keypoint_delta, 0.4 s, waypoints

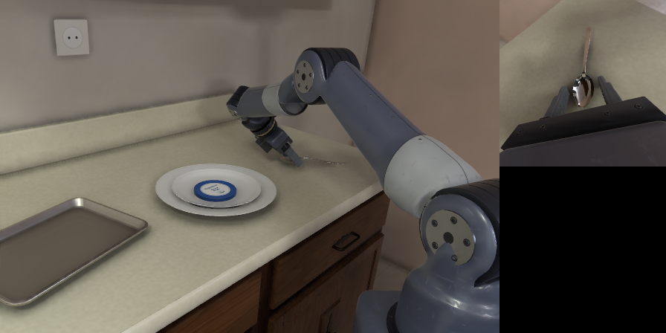R 146 417 1108, 64 71 30, 41 2 -91, 58. Camera 1345, 3 38 93, 100 -7 0

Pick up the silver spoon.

R550462516451540478441545474
